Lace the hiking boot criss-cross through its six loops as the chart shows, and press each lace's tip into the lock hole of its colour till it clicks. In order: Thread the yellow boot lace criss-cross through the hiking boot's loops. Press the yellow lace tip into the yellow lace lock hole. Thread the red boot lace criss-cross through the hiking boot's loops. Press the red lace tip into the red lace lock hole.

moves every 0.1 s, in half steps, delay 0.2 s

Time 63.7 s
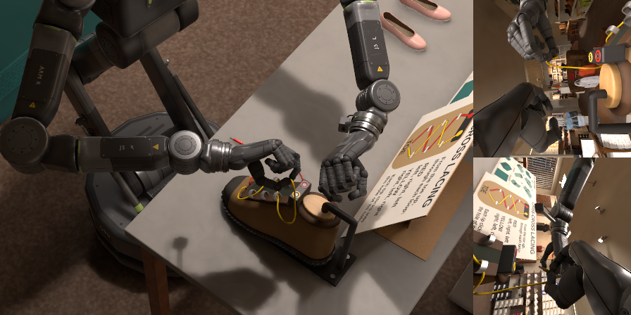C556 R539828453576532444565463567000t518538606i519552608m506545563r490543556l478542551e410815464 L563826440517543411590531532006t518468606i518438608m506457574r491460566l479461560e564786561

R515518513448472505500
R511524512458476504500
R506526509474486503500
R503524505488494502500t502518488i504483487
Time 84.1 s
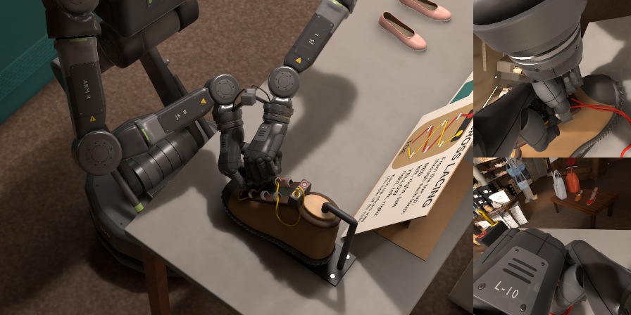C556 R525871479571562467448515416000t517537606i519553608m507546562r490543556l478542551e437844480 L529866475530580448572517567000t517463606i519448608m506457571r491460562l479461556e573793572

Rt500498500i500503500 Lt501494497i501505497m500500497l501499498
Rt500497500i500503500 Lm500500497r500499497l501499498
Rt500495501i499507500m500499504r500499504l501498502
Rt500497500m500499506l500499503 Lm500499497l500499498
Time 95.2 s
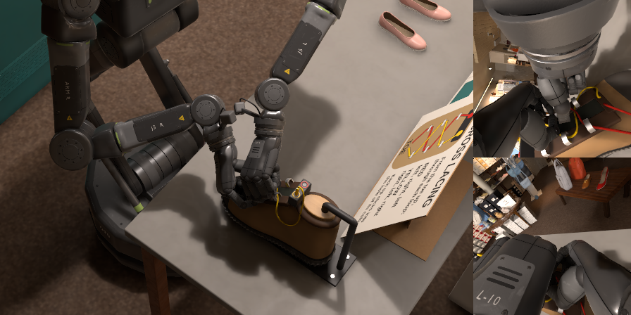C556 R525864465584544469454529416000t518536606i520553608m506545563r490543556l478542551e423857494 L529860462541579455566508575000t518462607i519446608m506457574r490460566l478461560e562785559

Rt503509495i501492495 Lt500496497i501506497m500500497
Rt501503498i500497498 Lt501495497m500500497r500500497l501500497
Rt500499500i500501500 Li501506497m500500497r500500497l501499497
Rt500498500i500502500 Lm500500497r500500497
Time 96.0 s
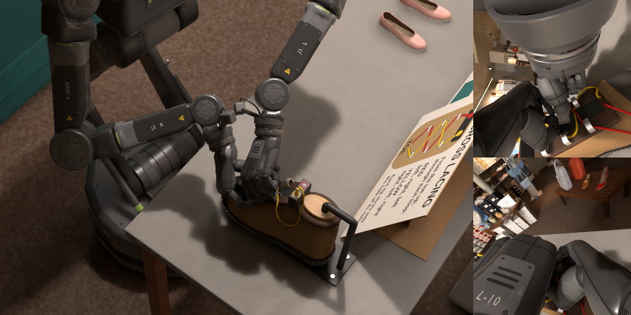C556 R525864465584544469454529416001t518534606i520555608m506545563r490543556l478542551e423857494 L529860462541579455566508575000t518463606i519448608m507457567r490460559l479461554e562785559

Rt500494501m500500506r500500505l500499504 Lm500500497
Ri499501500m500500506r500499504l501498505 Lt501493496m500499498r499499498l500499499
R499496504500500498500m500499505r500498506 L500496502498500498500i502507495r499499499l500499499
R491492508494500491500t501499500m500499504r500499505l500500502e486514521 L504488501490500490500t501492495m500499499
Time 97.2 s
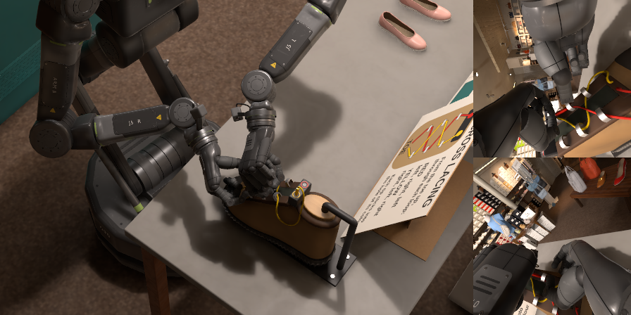C556 R519859467594518471467522408006t517532607i518562608m506543574r490540566l479539559e407862506 L531852461559556441567507574000t518462606i520449608m507455563r490457556l478458551e564791561

R497488495495480503500e473490497 L502484512511500514500
R499490496496486501500e483494497 L500488510
Re494498499 L499494506503500504500
hold
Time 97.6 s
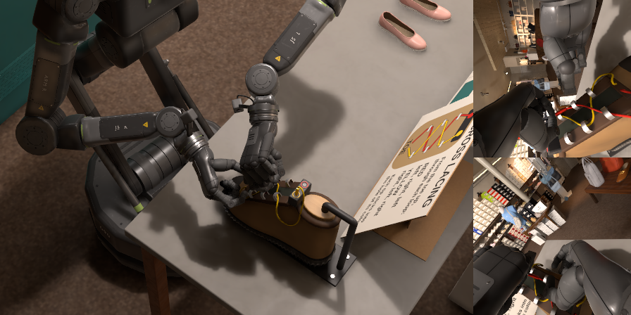C556 R518857466597518483480519404006t517532607i518562608m506543574r490540566l479539559e402861506 L531849463554564445566508574000t518462606i519449608m507455563r490457556l478458551e565785563

hold
hold
hold
R501498504
hold
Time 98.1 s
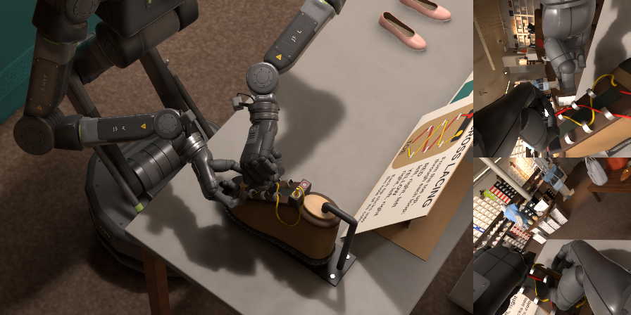C556 R518857466597518484480519404006t517532607i518562608m506543574r490540566l479539559e402861506 L531849463554564445566508574000t518462606i519449608m507455563r490457556l478458551e565785563

hold
R527486505508510521500
R551474508516516538500
R555478509515512532500
R538496505
R520506500
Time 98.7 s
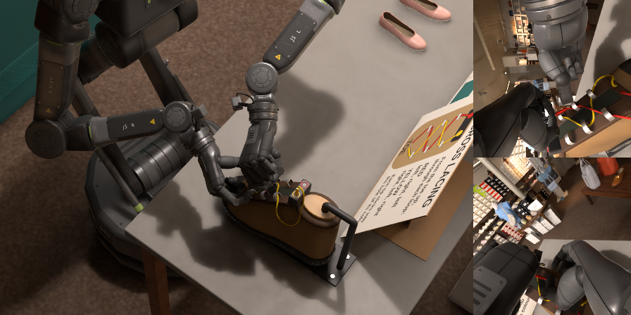C556 R524855466592533479471521407006t518532607i518562608m506543574r490540566l479539559e417862503 L531849463554564445566508574000t518462606i519449608m507455563r490457556l478458551e565785563

R510502498
R504500501
R502500502t500502500i500497500e503496493
Rt500505500i500495500
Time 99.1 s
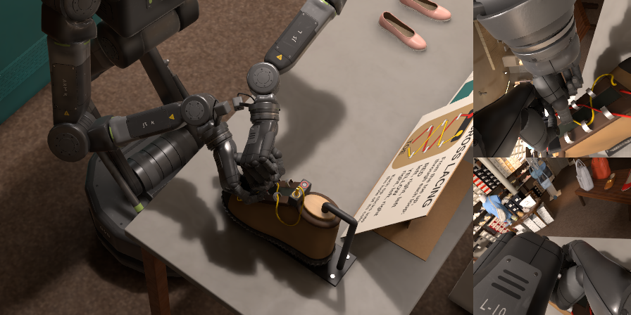C556 R528856466591536478469522407006t518532607i518562608m506543574r490540566l479539559e421863503 L531849463554564445566508574000t518462606i519449608m507455563r490457556l478458551e565785563

Ri500495500
Ri501495500
R500496502i501495500
Rt500501500i501495500
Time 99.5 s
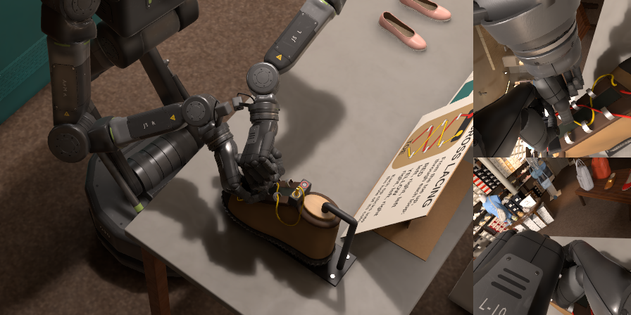C556 R529856466591537478469522407000t518536607i518557608m506543574r490540566l479539559e421862502 L531849463554564445566508574000t518462606i519449608m507455563r490457556l478458551e565785563

Rt500502500i500500499
Rt500503499
Rt500502498i500496498
Rt501505497i502491496m500500497r500500498l500501498
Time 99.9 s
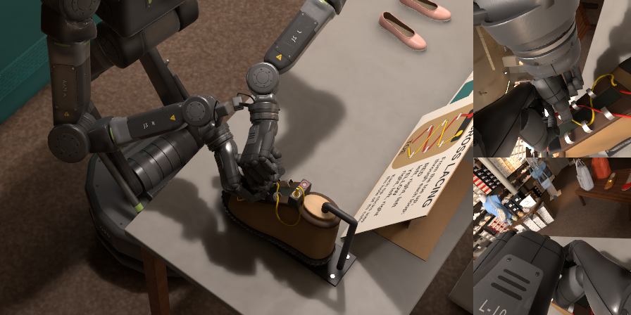C556 R529856466591536478469522407000t518538607i519555608m506544574r490540566l479539559e421862502 L531849463554564445566508574000t518462606i519449608m507455563r490457556l478458551e565785563

Rt501509494i502487493r500500497l501500497
Rt502510494m500500497r500500497l501500497
Rt501509495i500490494m500500497r500500497l501500498 Lt501497499i501504498
Rt501506497i500493496m500500497r500500497l501500498 L500498502t500499499i500501499
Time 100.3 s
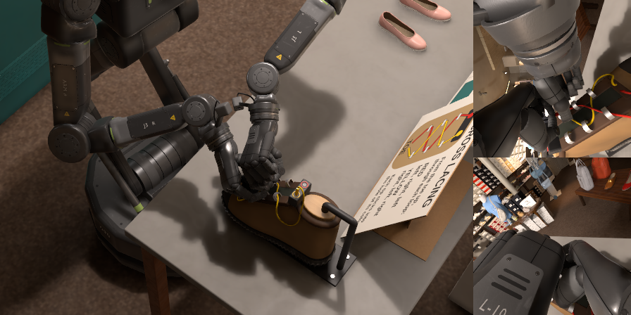C556 R529856466591536478469522407000t518538606i521553608m506544572r490540563l479539557e421862502 L531849463554564445566508574000t518462606i519449608m507455563r490457556l478458551e565785563

Rt501505497i500494496m500500497r500500497l500500498 Lt500501500i500499500
Rm500500497r500500497l500500498 Lt500502500
Rm500500497r500501497l500500498 Lt500502500i500498500
Ri500494497m500500497l500501498 Lt500504500i499495500m500500501r500501501l500500501
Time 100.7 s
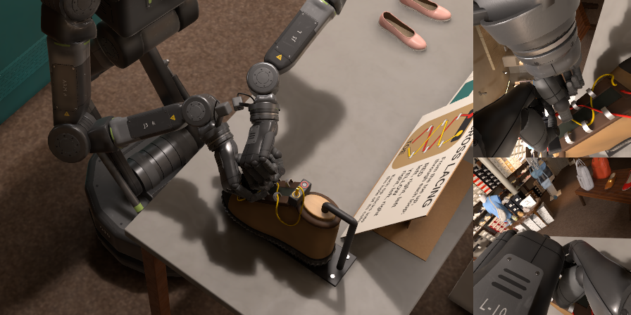C556 R529856466591536478469522407000t518538606i520553608m506544568r490540560l479539554e421862502 L531849463554564445566508574000t518463606i519448608m507455563r490457556l478458551e565785563

Lt500506501i499491500m500501506r500502504l501502503
Rm500501498r500501498l500501499 Lt500504500m500502507r500501503l501502506
Lt500501500m500501507r500501506l500501503
Lt500499500m499500506l501502503
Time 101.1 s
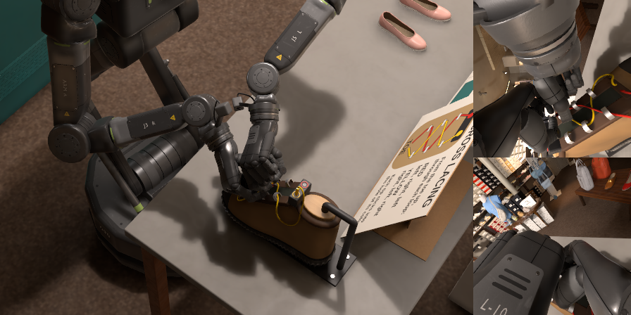C556 R529856466591536478469522407000t518537606i519552608m506544564r490541558l479540552e421862502 L531849463554564445566508574005t518468606i518441608m507456566r490458558l478459553e565785563

Rm500501499r499502499l500501499 L500494502500500502500r500500503l501502503
L500480502509500513500r500500502
R499498504501500504500 L505464505517500525500r500500502
R500496512509496523500 L521462514518506539500l500499501
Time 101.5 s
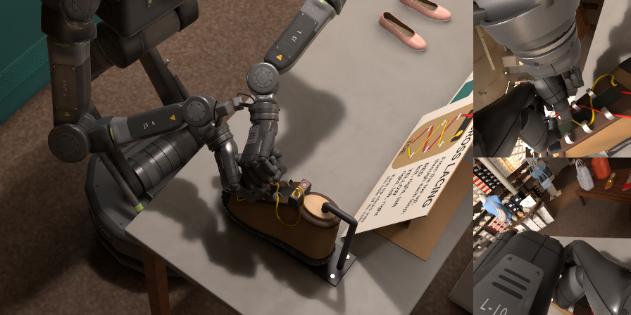C556 R529856466591536478469522407000t518537606i519552608m506545563r490542556l478541551e421862502 L531849463553565446566508575005t517468606i518438608m506457573r490459563l479462558e565784563

R503496524517492543500 L540474527514510550500r500501501
R506494531521488555500 L554484534511514555500r500501501
R509496533522488559500t501507497i502494496e585470464 L556486535509514555500
R508500529523488561500t501508496i502493495e589464466 L551484528508512549500e488438513
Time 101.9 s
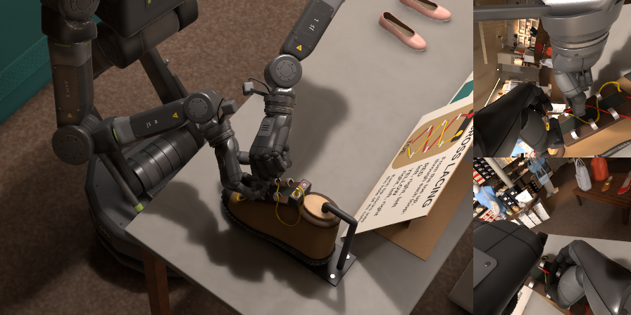C556 R528856469583554484468523408000t518537606i519552608m506546563r490543556l478542551e429860499 L535844466531582452566518573006t517468606i518438608m506457574r490460565l479461559e569773570

R509504523522488557500t501509495i501492494e588462472 L539486523506508540500e489462504
R505504515516492538500t501510494i500491494 L520494516505506524500e494484501
R502500508t501509495i498492495 Le498496498
Rt501505497i498495498 L499498504
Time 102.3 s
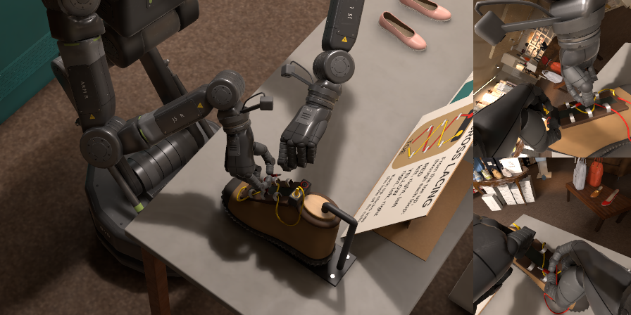C556 R529858474557582500466523409000t518537607i523551608m506546563r490543556l478542551e445854493 L543843471500589455563535569006t517468606i518438608m506457574r490460566l479461559e568764572

Rt501506497i501494497 L498498502502500500500
hold
L500498500500500500500
hold
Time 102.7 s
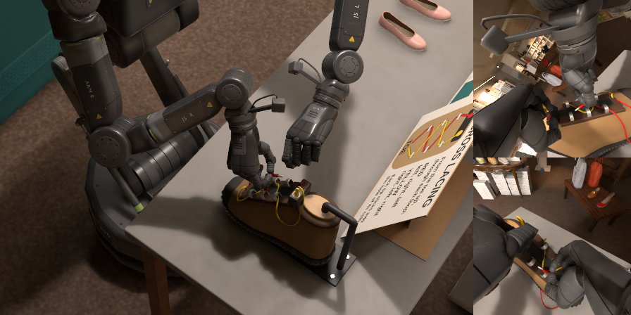C556 R529858475554584502466524409000t517537607i520552608m506546563r490543556l478542551e445853493 L543843472498590456563535569006t517468606i518438608m506457574r490460566l479461559e567763572

L498498502
hold
R498496500
hold
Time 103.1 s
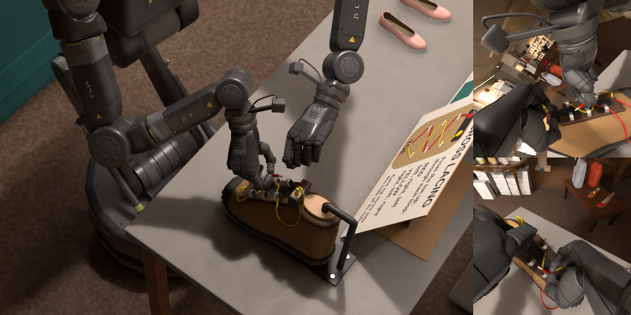C556 R529859475554584502466524409000t517537607i520552608m506546563r490543556l478542551e445853493 L543843472498590456563536569006t517468606i518438608m506457574r490460566l479461559e568764572

R498498500
hold
hold
R505500497495500513500
R509502492489502525500
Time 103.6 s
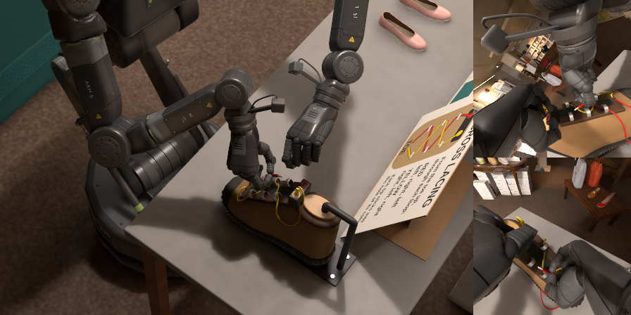C556 R529858475554584502466524409000t517537607i520552608m506546563r490543556l478542551e445853493 L543843472498590456563536569006t517468606i518438608m506457574r490460566l479461559e568764572

R511502492487500525500
R507502494489500517500
R507498496489502504500 L498500500499500496500
R510496498487504497500 L494502499499500494500e506514501
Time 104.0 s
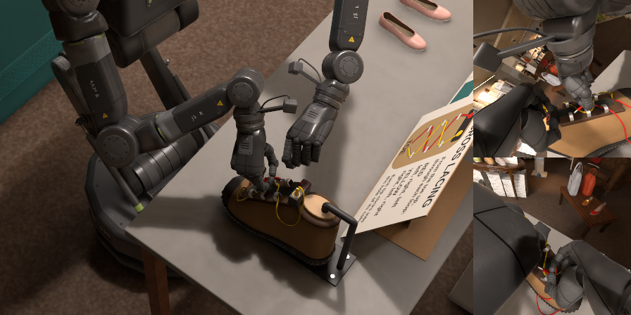C556 R530859473543590496463513408000t517537607i520552608m506546563r490543556l478542551e451850492 L543843472498590456563536569006t517468606i518438608m506457574r490460566l479461559e568764572

R514496497487504495500 L493506497496500493500e509518502
R516498497488506492500 L495508497496500493500e506516501
R514498497486512482500 L493510493495502487500
R510500500487516474500 L490516492492502483500
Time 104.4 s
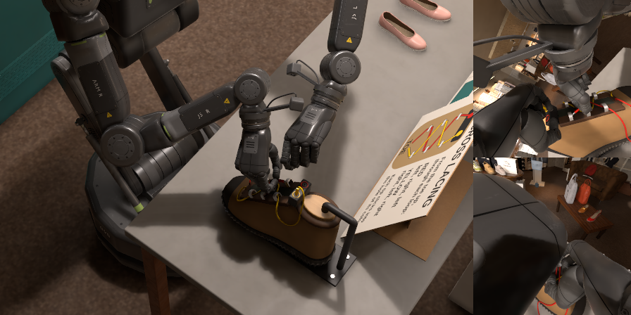C556 R533859471543589487461506408000t517537607i520552609m506546563r490543556l478542551e452850492 L543844471502589454564534569006t517468606i518438608m506457574r490460566l479461559e569766572

R508500500485518468500 L485518489492502479500
R508498500485520468500 L487518488492500479500
R506498501488516470500e486516513 L490520490492500479500
R504498501488512470500 L496524493492500479500
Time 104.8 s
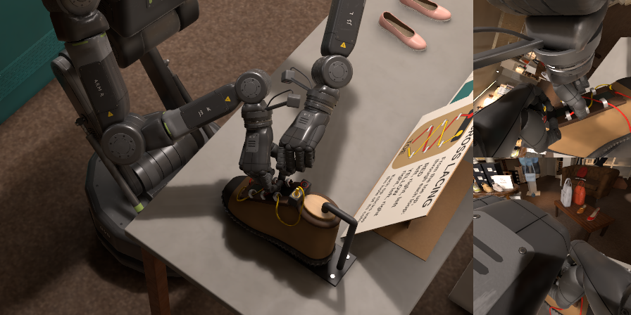C556 R536859470556579474452505412000t517537607i520552609m506546563r490543556l478542551e450854496 L542847469511586451569529567006t517468606i518438608m506457574r490460566l479461559e570772572

R504498501490508471500 L499526494492502479500
R502496500490508473500 L499524494492502479500
R500496500494506483500 L499516496493500487500
hold
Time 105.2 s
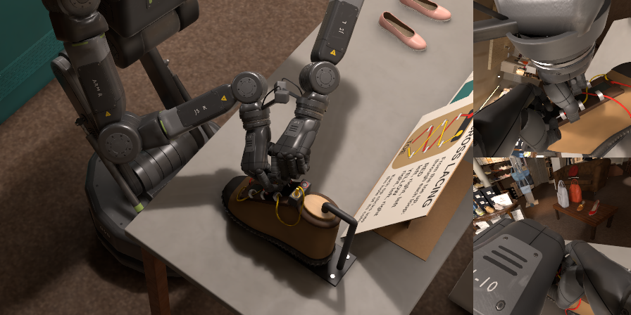C556 R538858470568564464447509416000t517537607i520552609m506546563r490543556l478542551e447856498 L541852467523581446573522565006t517468606i518438608m506457574r490460566l479461559e572782572

R500498502500500498500
hold
L498498502
Rt501507497i500493496
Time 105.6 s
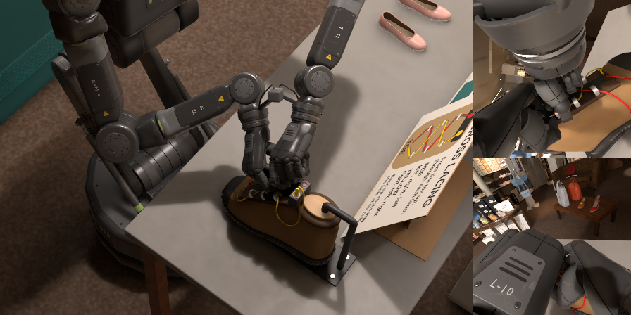C556 R538858470571560462446510417000t517537607i520552609m506546563r490543556l478542551e447857499 L541853466526579444574521564006t517468606i518438608m506457574r490460566l479461559e573784572

Rt501507496
L496498501
Rt501508496
hold
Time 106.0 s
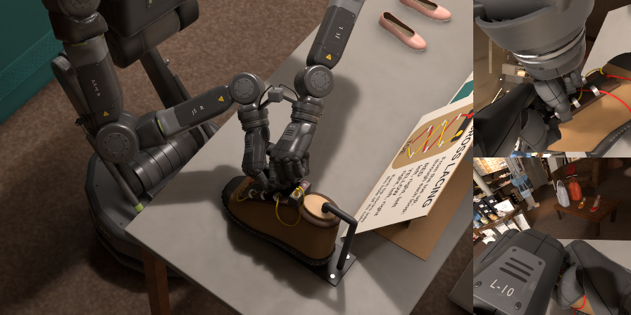C556 R538858470571560462446510417000t517537607i519552609m506545563r490543556l478542551e447857499 L541853466526579444574521564006t517468606i518438608m506457574r490460566l479461559e573784572

Rt501507497
hold
hold
hold
